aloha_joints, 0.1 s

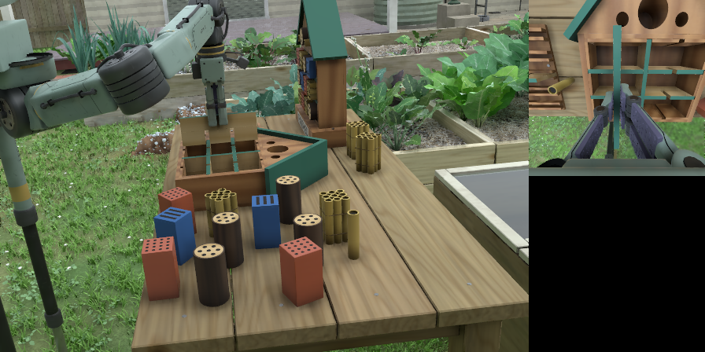R joints 47 102 -72 117 109 -100 -106, 618 97 151, 0 1 -100, 0 -100 -1, 8. Torso joints 618. Base. Camera 638 -1190 505, 6 93 -37, 99 -9 -7
[0.821, 1.778, -1.251, 2.049, 1.907, -1.745, -1.854, 0.07, 0.618, 0.000, 0.000, 0.000]

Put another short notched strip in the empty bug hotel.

[0.820, 1.775, -1.255, 2.052, 1.902, -1.743, -1.850, 0.00, 0.618, 0.000, 0.000, 0.000]
